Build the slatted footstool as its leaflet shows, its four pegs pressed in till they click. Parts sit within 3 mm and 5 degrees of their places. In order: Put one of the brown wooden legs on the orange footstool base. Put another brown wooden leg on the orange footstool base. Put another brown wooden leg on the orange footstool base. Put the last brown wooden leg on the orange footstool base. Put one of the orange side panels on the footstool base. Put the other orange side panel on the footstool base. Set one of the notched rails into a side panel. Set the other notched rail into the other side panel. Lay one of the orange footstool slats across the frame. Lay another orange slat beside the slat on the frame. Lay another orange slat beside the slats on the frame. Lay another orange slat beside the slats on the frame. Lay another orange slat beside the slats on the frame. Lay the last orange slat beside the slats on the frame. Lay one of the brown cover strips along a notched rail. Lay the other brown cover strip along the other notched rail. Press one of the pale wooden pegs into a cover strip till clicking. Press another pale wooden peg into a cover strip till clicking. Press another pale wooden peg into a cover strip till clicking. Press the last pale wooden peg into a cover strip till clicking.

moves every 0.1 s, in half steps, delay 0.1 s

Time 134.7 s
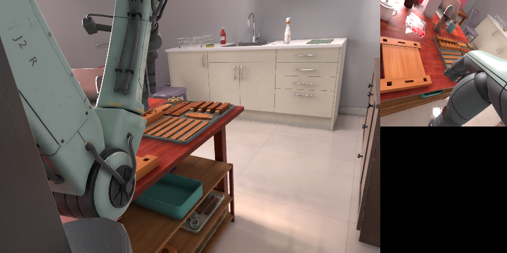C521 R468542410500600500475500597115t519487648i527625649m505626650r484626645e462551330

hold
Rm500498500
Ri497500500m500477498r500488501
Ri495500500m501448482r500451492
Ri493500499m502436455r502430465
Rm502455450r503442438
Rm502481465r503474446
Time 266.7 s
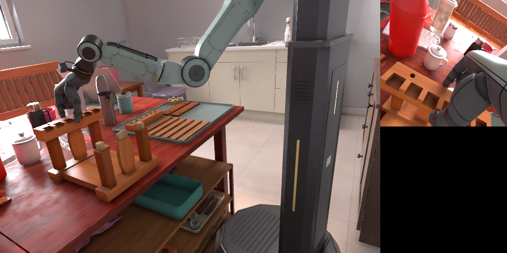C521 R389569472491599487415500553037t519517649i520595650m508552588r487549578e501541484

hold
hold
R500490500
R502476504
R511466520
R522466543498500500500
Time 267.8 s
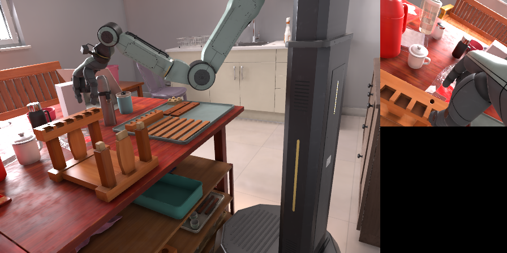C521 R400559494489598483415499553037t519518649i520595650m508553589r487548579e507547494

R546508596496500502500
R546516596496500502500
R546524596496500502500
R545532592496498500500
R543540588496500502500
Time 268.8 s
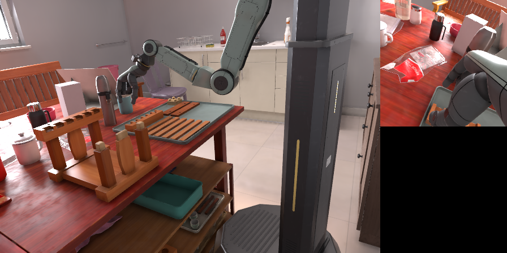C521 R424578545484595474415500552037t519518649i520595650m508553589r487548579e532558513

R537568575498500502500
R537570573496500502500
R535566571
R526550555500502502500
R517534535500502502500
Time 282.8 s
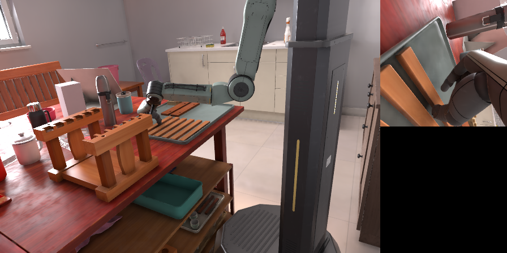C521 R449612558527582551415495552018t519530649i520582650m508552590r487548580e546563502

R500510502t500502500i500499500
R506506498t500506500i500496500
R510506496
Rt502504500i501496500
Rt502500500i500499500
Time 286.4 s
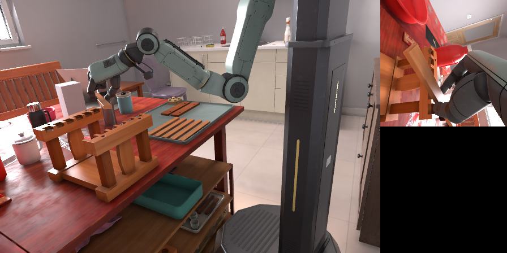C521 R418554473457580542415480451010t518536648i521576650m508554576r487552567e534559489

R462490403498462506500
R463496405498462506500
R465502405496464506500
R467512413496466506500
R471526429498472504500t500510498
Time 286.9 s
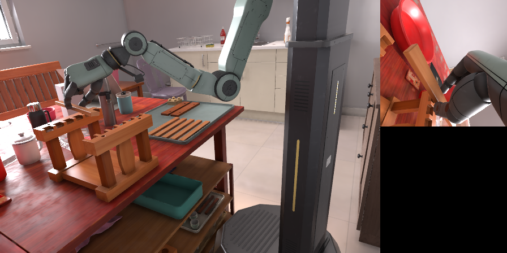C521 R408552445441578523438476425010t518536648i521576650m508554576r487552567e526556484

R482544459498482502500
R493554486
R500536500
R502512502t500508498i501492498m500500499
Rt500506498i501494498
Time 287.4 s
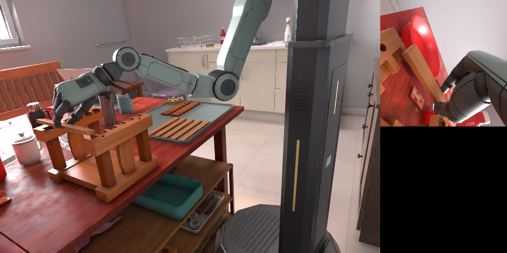C521 R403562434437577514450475417010t518536649i521577650m508554576r487552567e525555483

Rt501503499i501497499m500500501r500500501
Rt501504499m500500503r500499502
R500504502502502502500m500499504r500499503
R500510502502504502500
R502512502
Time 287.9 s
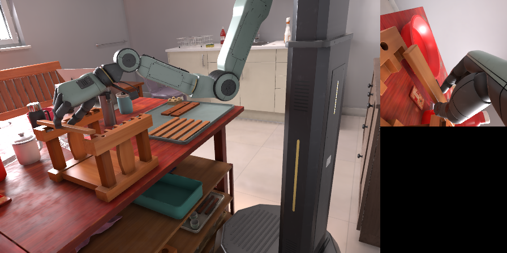C521 R403562435437576515450475417010t518536648i521577650m508553578r487551569e526555483

R502510500
R504506498
R506502498
R504502498500500498500m500500501r500499501
R502504500498500496500
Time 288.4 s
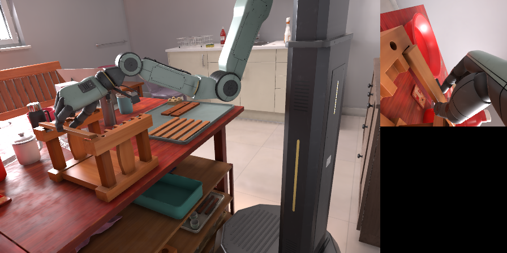C521 R404565434437576516449475418010t518536648i521577650m508553579r487551570e527556483

R500506500496500494500
R498506502496500494500
R500502504
R502502506
R502502506502500498500
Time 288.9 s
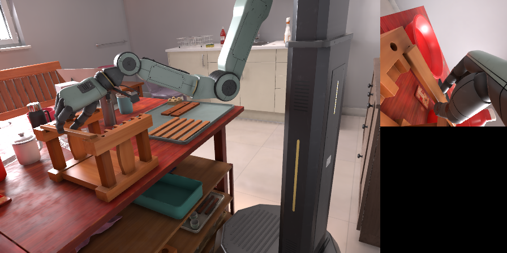C521 R404566435440579514448475419010t518536648i521577650m508553580r487550571e526556483

R502500504504500498500
R500500500510500496500
R498502498512500494500
R498502498510500494500
R498504498508500494500
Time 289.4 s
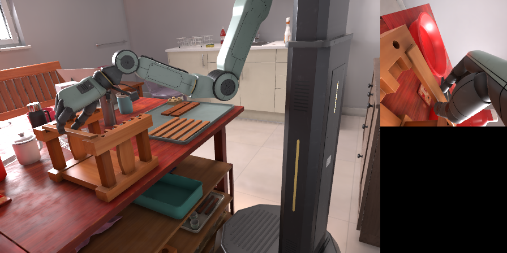C521 R405567435443580519447481417010t518537648i521578650m508553580r487550571e524555482

R498506496510500494500
R498506496512500494500
R500504496508500496500
R500500498504500498500
hold
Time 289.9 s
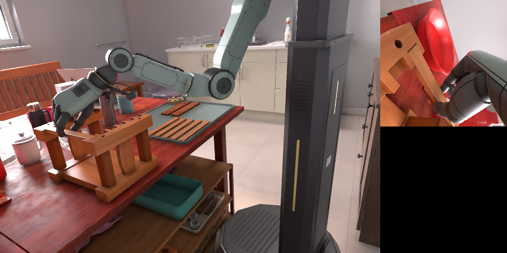C521 R404568435447581526446492416010t518536648i521578650m508553580r487550571e521553480

hold
R500498500t501502499i500497499
Rt500501500i500499500
Rt499500500i500501500
Rt500499500
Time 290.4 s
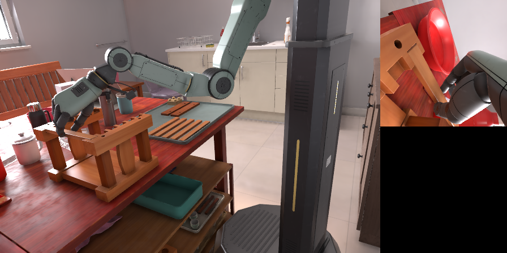C521 R404568435447581526446493416011t518536648i521578650m508553580r487550571e521552479

Ri500501500
R502498502t500499500i500501500
Rt500499500i500501500
Ri500501500
R500500502
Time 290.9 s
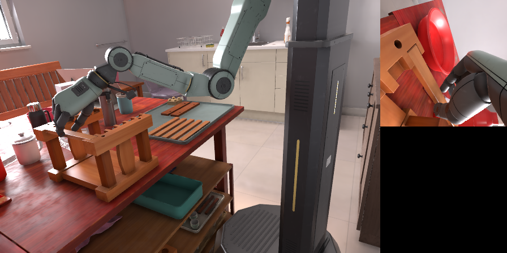C521 R405568435447581526446492416013t518534648i521580650m508553580r487550571e521552479

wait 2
R500488500
R500474500t500498500i500501500
R500452500t501496500m500500502r500500502
R502438504500502500500i499501500m500500505r500499505
R513446524500510500500i499501500m500500507r500499506
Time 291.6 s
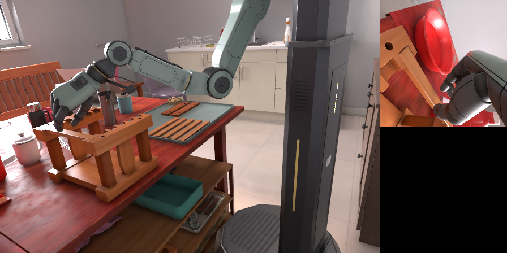C521 R404562435447581526446492416016t518532648i521581650m508553581r487550572e519551479

R522466547500518500500t501499500m500500503r500499505
R533494569500528498500m500500503r500500503
R539514583500534498500m499500503r500500502
R541526591500536500500
R541530591502536500500
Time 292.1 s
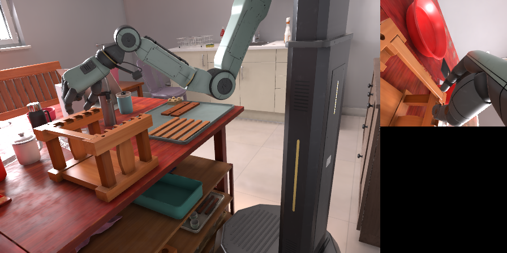C521 R412556450454581535431492428018t519530648i520582650m508552588r487548579e523554482

R541532591502536498500m500500501
R541532591502536498500
R541532589502536498500
R541534589502536500500
R539538589502536500500
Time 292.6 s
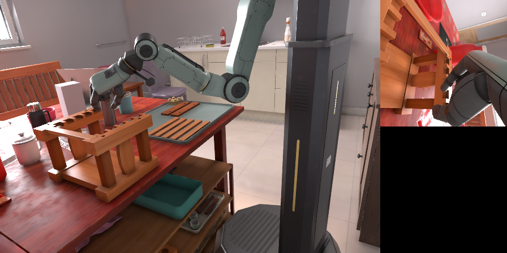C521 R424564475469582548411493455018t519530648i520582650m508552590r487548579e537560489

R539540589502536498500
R539542589502534498500
R537544587500534500500
R537546585500534500500
R539548585502534498500
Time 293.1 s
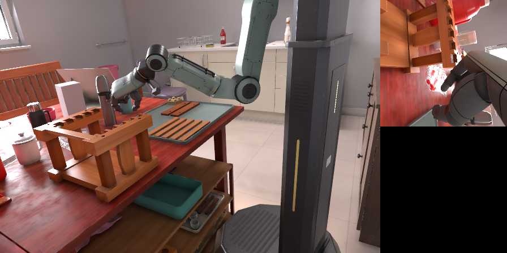C521 R435575500487582555401493487018t519530648i520582650m508552590r487548579e548563494

R537550585502532498500
R537550583502532500500
R537552583502532498500
R537554583502532498500
R535554583502532500500
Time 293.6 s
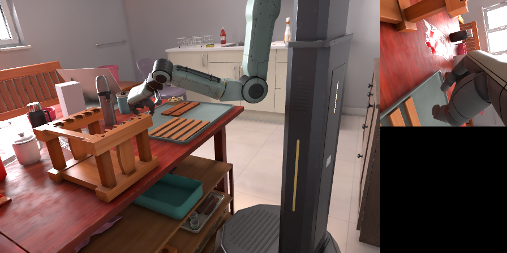C521 R446588524505582557402494518018t519530648i520582650m508552590r487548579e556564498

R535556583500532500500
R535556583500530498500
R533552577502528498500
R526540559502522500500
R517526539502516500500
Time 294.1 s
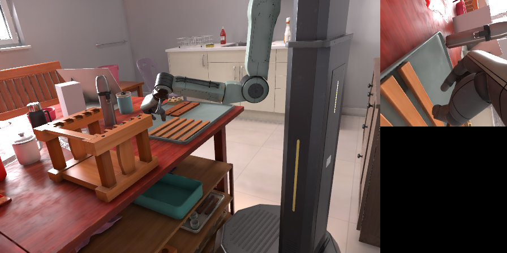C521 R457603546523582552411495546018t519530648i520582650m508552590r487548579e557564499

R509514520
hold
hold
hold
R498510502
R496520504
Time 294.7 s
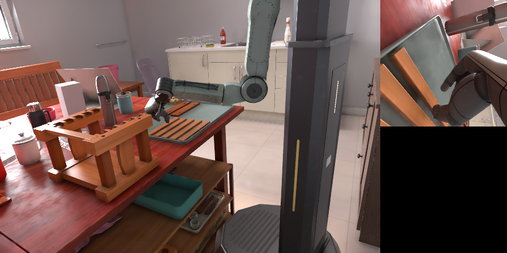C521 R459607551527582551415495552018t519530648i520582650m508552590r487548579e557564499

R496518502
R498514500
R498512502
R496510502
R496510502
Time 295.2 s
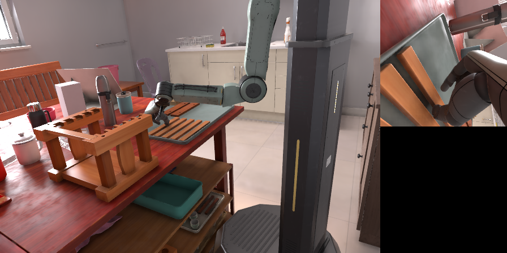C521 R458612552527582551415495552018t519530648i520582650m508552590r487548579e556564500

R498510500t501501500i500498500
R504506498t500504500i500495500
R508504496
Rt502504501i500495500
Rt502503501
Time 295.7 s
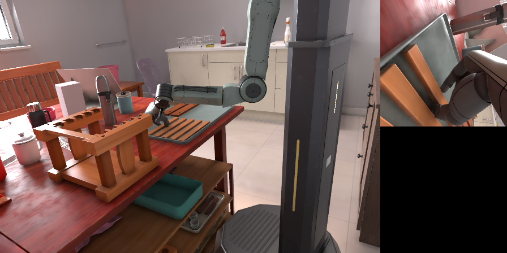C521 R458613552527582551415495552013t518533648i520579650m508552590r487548579e556564500

Rt502504500i501496500
Rt502502499
Rt503505498i501494498m500500498r500500498
Rt503509498i501490497m500500496r500500496
Rt503510498
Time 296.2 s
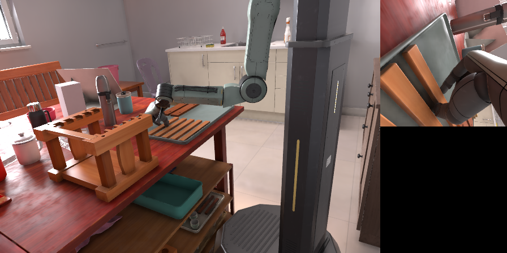C521 R459613552527582551415495552011t518534648i521575650m508552589r487548578e556564500

Rm500500496r500500496
Rm500500496r500500497
Rm500500496r500500497
Rm500500496r500501497
R502502500
